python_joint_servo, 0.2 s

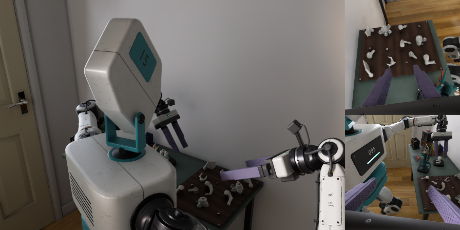R joints 67 58 -30 104 -37 96 -34, 335 -161 1072, -28 83 -48, 96 22 -18, 128. L joints 98 76 -88 96 -59 78 -53, 470 311 899, 16 -55 -82, -95 -30 2, 53. Torso joints 228. Camera -231 -671 1533, 52 77 -37, 83 -56 -1
right.servo_j([1.165, 1.013, -0.529, 1.809, -0.654, 1.669, -0.595])
right.gripper.move(0.128)
left.servo_j([1.703, 1.324, -1.543, 1.674, -1.030, 1.356, -0.919])
left.gripper.move(0.053)
torso.move(0.228)

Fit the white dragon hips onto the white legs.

right.servo_j([1.164, 1.013, -0.530, 1.809, -0.655, 1.669, -0.596])
left.servo_j([1.748, 1.313, -1.590, 1.857, -1.102, 1.223, -0.666])
